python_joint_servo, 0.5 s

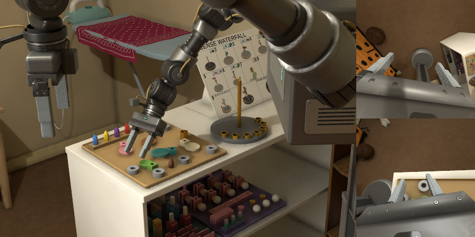R joints 64 65 -118 83 -1 18 -119, 501 -423 868, 41 55 -73, 79 -61 -1, 53. L joints 136 26 -129 91 -74 40 146, 547 285 1301, 0 0 -100, 0 -100 0, 110. Torso joints 875. Camera 310 1188 1688, 3 -91 -40, -100 -2 -3
right.servo_j([1.123, 1.127, -2.055, 1.452, -0.026, 0.318, -2.079])
right.gripper.move(0.053)
left.servo_j([2.370, 0.461, -2.258, 1.587, -1.298, 0.693, 2.544])
left.gripper.move(0.110)
torso.move(0.875)

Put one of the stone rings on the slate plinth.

right.servo_j([0.997, 1.093, -2.003, 1.340, 0.120, 0.330, -2.004])
left.servo_j([2.369, 0.460, -2.258, 1.587, -1.298, 0.693, 2.544])
